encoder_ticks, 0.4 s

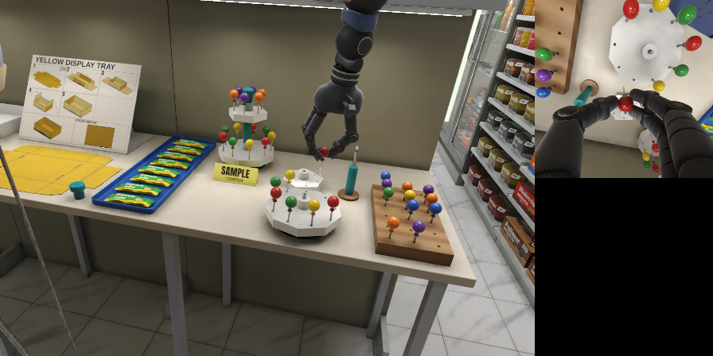R joints -4 114 -53 116 -21 3 21, 377 -742 128, 14 6 -99, 9 99 7, 15, tips 0 -20 176, 15 18 177, -15 18 178. Torso joints 882. Base. Camera -384 -432 464, 87 -19 -46, -19 -98 5
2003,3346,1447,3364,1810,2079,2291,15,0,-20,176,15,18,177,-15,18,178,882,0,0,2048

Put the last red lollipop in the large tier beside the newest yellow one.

1991,3309,1473,3376,1788,2043,2282,1,0,-9,172,15,10,175,-15,8,175,882,0,0,2048
